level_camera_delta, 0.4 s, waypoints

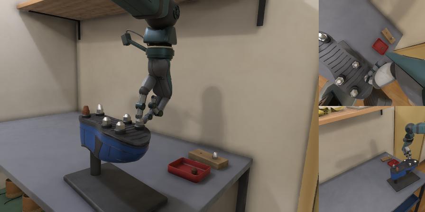R -34 116 511, -41 80 -44, 54 60 58, 0, tips 16 36 123, 16 57 125, 7 44 70. Base. Camera 328, 1 17 98, 100 -4 0

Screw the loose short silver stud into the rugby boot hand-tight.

R502501491500604500500t499503500i501495498m500500500 B500500500
